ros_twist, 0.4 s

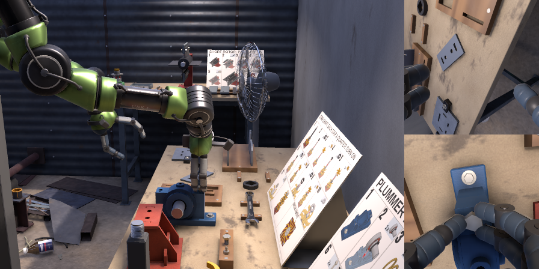R 521 -6 908, -1 -2 -100, -5 -100 2, 7, tips 0 -13 146, 12 11 147, -12 10 147. L 282 244 938, 70 14 -70, -68 -19 -71, 80, tips 0 50 145, 12 -48 146, -12 -48 146. Base. Camera 599 -1114 1350, -6 96 -27, 100 7 0

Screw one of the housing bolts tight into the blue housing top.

right_twist: {linear: {x: 0.005, y: 0.001, z: 0.007}, angular: {x: 0.00, y: -0.01, z: -1.23}}
right_gripper: {position: 0.000}
right_thumb: {thumb_x: 0.000, thumb_y: 0.003, thumb_z: -0.001}
right_index: {index_x: 0.000, index_y: -0.004, index_z: 0.001}
right_middle: {middle_x: 0.000, middle_y: 0.000, middle_z: 0.000}
left_twist: {linear: {x: 0.001, y: 0.001, z: 0.000}, angular: {x: 0.00, y: 0.00, z: 0.00}}
left_gripper: {position: 0.080}
left_thumb: {thumb_x: 0.000, thumb_y: 0.000, thumb_z: 0.000}
left_index: {index_x: 0.000, index_y: 0.000, index_z: 0.000}
left_middle: {middle_x: 0.000, middle_y: 0.000, middle_z: 0.000}
cmd_vel: {linear: {x: 0.000, y: 0.000}, angular: {z: 0.000}}
